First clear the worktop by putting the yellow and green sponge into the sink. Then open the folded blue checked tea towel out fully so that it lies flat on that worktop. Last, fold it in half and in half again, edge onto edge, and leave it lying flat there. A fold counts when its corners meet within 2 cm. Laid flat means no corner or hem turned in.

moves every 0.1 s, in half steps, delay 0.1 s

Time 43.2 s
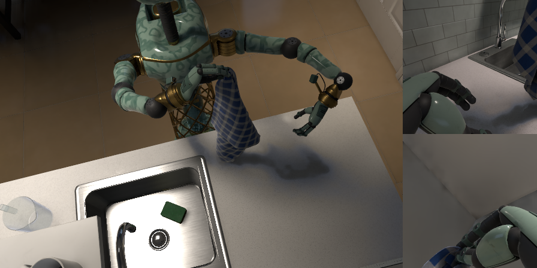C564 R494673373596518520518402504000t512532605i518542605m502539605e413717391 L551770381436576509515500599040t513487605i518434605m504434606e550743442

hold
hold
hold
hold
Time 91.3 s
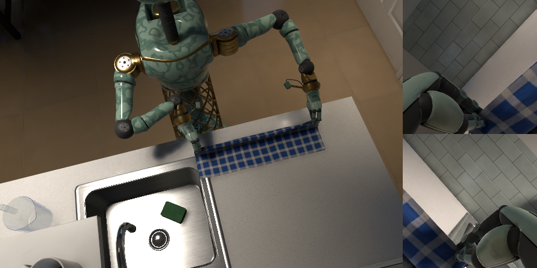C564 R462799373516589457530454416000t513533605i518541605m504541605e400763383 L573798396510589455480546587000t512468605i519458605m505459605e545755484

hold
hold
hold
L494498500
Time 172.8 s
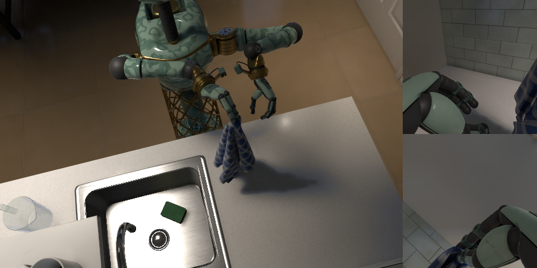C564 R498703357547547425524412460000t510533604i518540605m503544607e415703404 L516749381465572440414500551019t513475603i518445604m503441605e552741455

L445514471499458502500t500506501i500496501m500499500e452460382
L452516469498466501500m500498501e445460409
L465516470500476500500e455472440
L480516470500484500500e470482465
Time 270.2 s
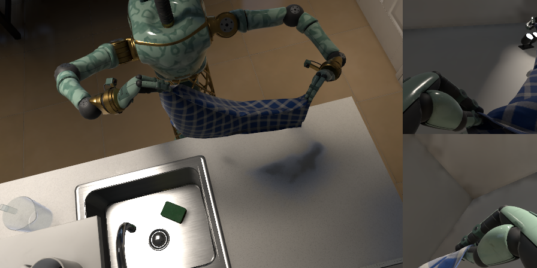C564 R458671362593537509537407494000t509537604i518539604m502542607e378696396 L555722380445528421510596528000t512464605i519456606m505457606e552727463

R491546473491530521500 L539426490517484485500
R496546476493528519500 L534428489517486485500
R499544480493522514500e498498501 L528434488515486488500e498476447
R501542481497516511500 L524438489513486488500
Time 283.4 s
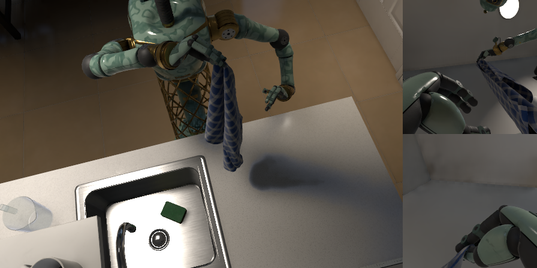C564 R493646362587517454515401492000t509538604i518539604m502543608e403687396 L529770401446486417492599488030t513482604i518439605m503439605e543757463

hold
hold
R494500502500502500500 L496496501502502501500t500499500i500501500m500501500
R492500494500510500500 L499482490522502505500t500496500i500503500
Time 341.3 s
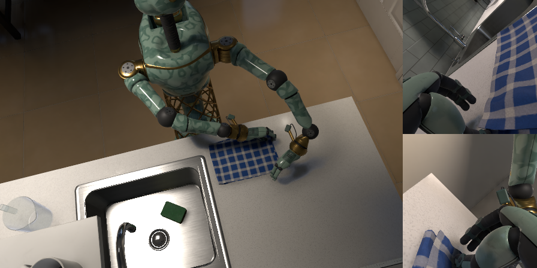C564 R530812387549587497587451495013t512528604i517553605m503554605e438764393 L536811351479595478566530569039t512486604i518434605m503434605e536755417

R495500512t502495501 Lt501502500
R496500507
Rt503495501
Rt503495501 Lt500503500
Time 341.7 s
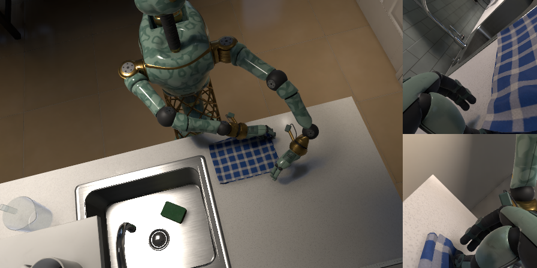C564 R530812388549587497587450495014t512527604i517553605m503554605e438763393 L536811351479595478566530569039t513486604i518434605m503434605e536755417

Rt503495501
Rt503494501
hold
Rt503494501
R498500507 L493504506
R496500509
R494500510
R494502510t502495501 Lt501503501
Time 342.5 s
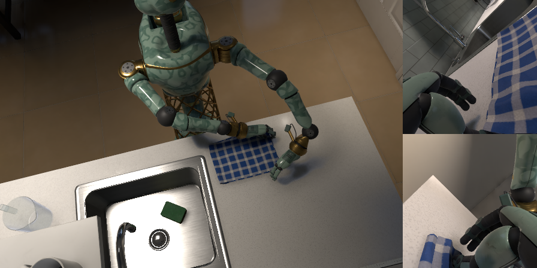C564 R530811389549587497587450495016t513525604i517553605m503554605e438763393 L536811351479595478566530569039t512487604i518434605m503434605e536755417

hold
R495500505
R497500505
hold
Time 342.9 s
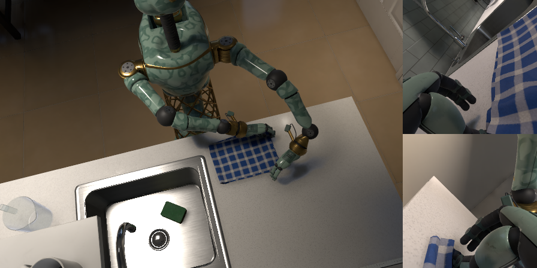C564 R530811390549587497587451495016t513525604i517553605m503554605e438762393 L536811351479595478566530569039t512487605i518434605m503434605e536755417

Rt501496501
hold
hold
Lt502504500
Rt501496501
hold
Rt500496501
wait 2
Rt500497501 L495498505
L495492505
L500488506
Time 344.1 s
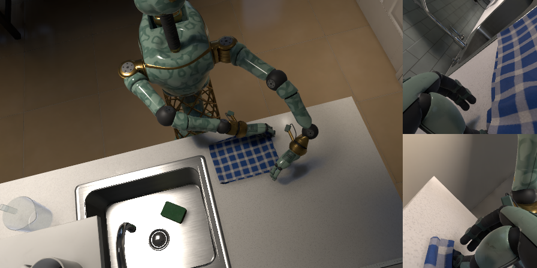C564 R530811390549587497587451495016t513525605i517553605m503554605e438762393 L536811351479595478566530569041t513488605i518434605m503434605e536755417

L505486509t499499500
R497494503 L509480512t499498500
R497486503 L512476515t499497500
R494476502 L515470517
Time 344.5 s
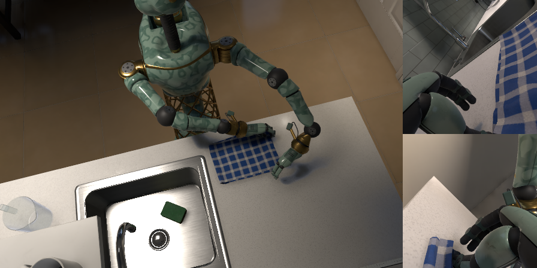C564 R530811390549587497587451495017t513524605i517553605m503554605e438761393 L537808352479595478566531569042t513489605i518434605m503434605e537753418

R488468501t500501499 L513464517
R479460499t500503499 L510464516
R475456498 L508470514
R474462497 L504480514
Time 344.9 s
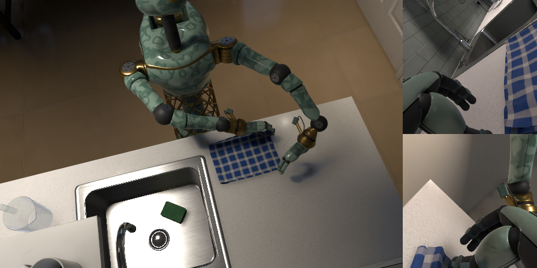C564 R528804389549587497587451495017t513523605i517553605m503554605e436754391 L542802354479595478566531569040t513487605i518434605m503434605e538750421

R477472498 L501488510
R484484500
hold
hold
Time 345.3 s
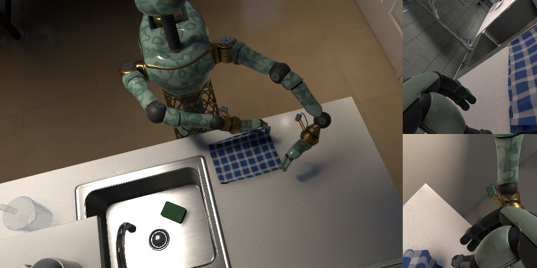C564 R524798388549587497587450495016t513525605i517553605m503554605e432748390 L544799355479595478566530569040t513487605i518434605m503434605e538750421

L494498508
hold
hold
L491498506
hold
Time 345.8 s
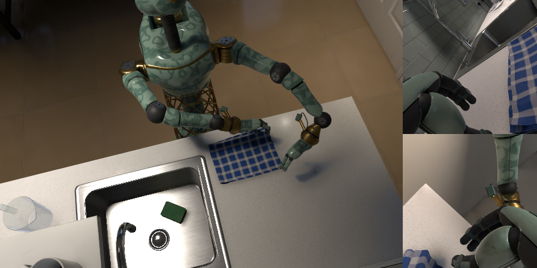C564 R524798389549587497587451495016t513525605i517553605m503554605e432748390 L544799355479595478566530569040t513487605i518434605m503434605e538749421

hold
hold
R512512515 L510508528491496506500e513510511
R528526526 L527518549481494515500
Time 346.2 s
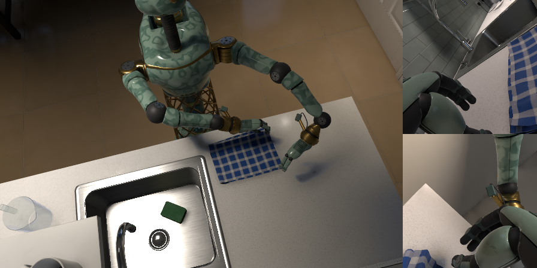C564 R524798389549587497587450495016t513525605i517553605m503554605e432748390 L544799356478595477565532569040t513487605i518434605m503434605e538749421

R529528525 L538522556478492518500
R524526519 L540522556480492518500
R510524514 L535522553480492518500
R498520509 L527520547481494515500
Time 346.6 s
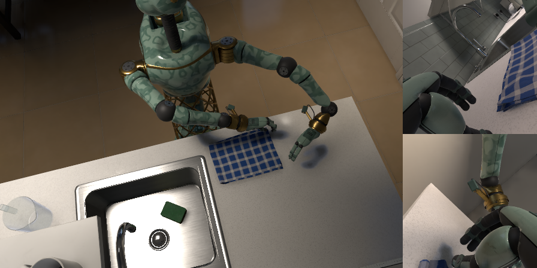C564 R531805394549587497587451495016t513525605i517553605m503554605e439755394 L555804368466584459554553565040t513487605i518434605m503434605e546758432

R493514506 L512510530490496509500
R494512508
R494512508
R494510508
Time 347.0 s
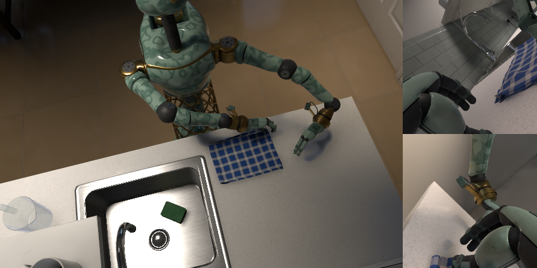C564 R531808394549587497587450495016t513525605i517553605m503554605e439757394 L557806371463581454550559563040t513487605i518434605m503434605e547762433

R496508507
R497508505
R497504503
R497498503
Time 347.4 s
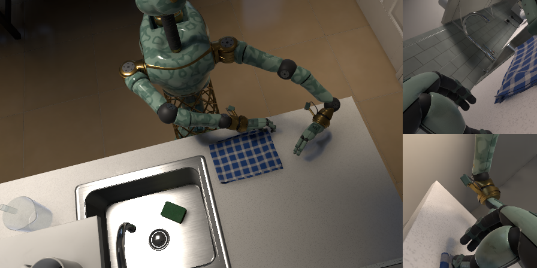C564 R531810395549587497587451495016t513525605i517553605m503554605e440759394 L557806371463581454551558563040t513487605i518434605m503434605e547762433

R496490501
R494480502
R490468501
R482456494500502500500t500496500i500504500m500504500
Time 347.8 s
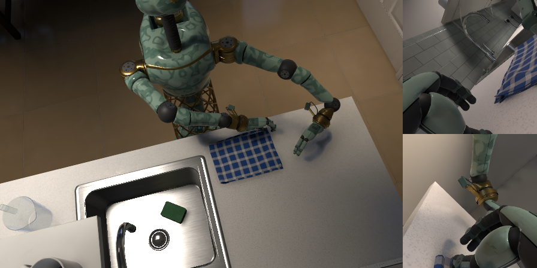C564 R531807395549587497587451495016t513525605i517553605m503554605e440757394 L557806371463581454551558564040t513487605i518434605m503434605e547762433

R449450478502510506500t500488500i500512500m500512500
R416448462501518512500
R401448454502522514500i500508500
R398448453504522514500e437418504
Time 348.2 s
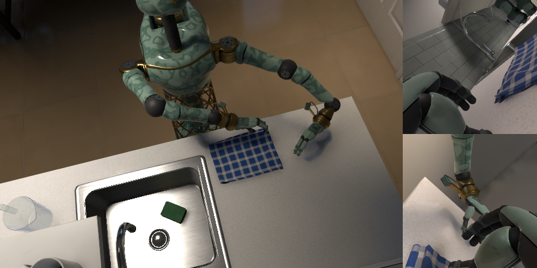C564 R518797388544590493589456486036t513515605i518564605m503564605e432741392 L557806371463581454551558563040t513487605i518434605m503434605e547762433

R398448453504522515500e438422516
R408452456502522516500e448430528
R443470474501514510500e473460522
R480490493e498488509
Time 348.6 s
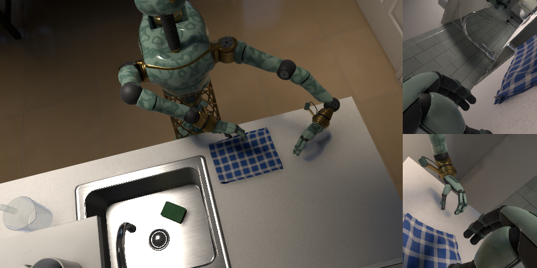C564 R497786378533594489589465471040t513513605i518565605m503566605e418723395 L557806371463581454551558563040t513487605i518434605m503434605e546763433

hold
hold
hold
hold
